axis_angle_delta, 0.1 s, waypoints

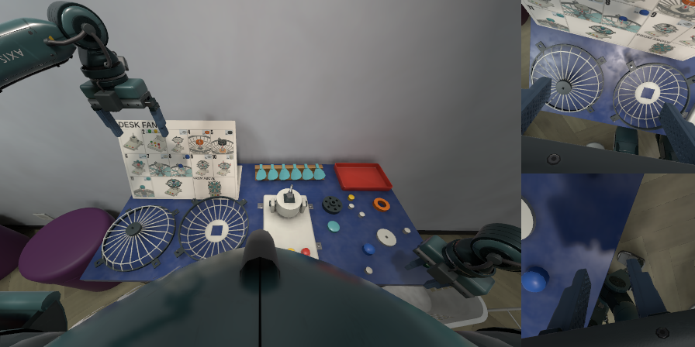R 214 -417 873, 0 1 -100, -86 -51 0, 38. L 491 309 1127, -1 1 -100, -1 -100 -1, 110. Base. Head 0 48. Camera 108 0 1388, 67 0 -74, 0 -100 0

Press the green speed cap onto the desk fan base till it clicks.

right position: 0.0 0.0 0.0; rotation: -0.58 0.45 -0.68 0.7
left position: 0.0 0.0 0.0; rotation: -0.44 -0.73 0.53 0.9
base: 7.0 -2.6 0.0
head: -0.6 -0.2
